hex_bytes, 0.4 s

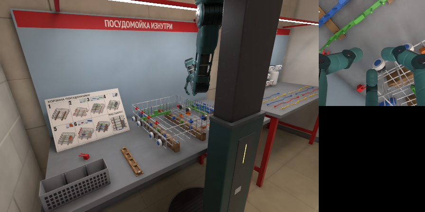R 245 327 1168, -2 100 0, -56 -1 -83, 32, tips 0 -24 152, 21 12 152, -21 12 152. Base. Camera 505, -1 34 94, 100 4 0

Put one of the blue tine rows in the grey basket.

9BF3DD9E5817819B73C83800800800800800800800800800800800800
